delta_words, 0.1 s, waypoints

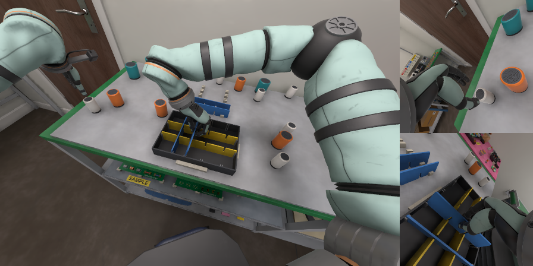R 12 336 265, -13 99 2, 96 13 -27, 0, tips 13 33 104, 18 42 105, 2 43 104. L -379 300 390, 0 100 0, 71 0 -70, 42, tips 12 -12 104, 18 -67 105, 4 -67 105. Base. Head -17 38. Camera 413, 6 79 60, 100 -8 0

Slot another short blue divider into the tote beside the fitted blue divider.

R left 7 down 21 away 2 tipnear 2 tipright 8t504528485i498481489m502492495 L left 1 down 1 open 1t500500500i500500500m500500500 B500500500 E502499
